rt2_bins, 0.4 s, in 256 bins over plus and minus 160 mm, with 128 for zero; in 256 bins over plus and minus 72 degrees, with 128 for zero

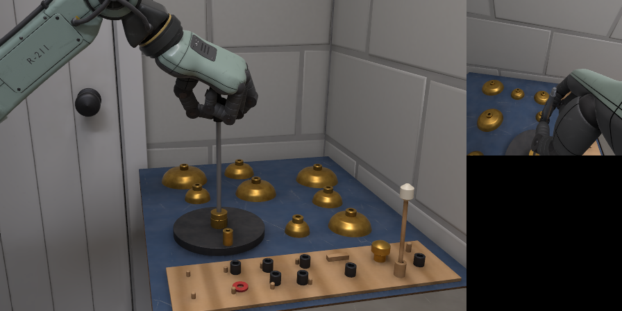R 596 -5 201, 14 40 -91, 94 -34 0, 2, tips 24 40 129, 25 69 131, 8 54 76, -14 51 68. Base. Camera 410 -749 400, 26 91 -32, 96 -27 0

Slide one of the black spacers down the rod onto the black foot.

0 128 128 52 128 128 128 255 128 128 128 128 128 128 128 128 128 128 128 128 128 128 128
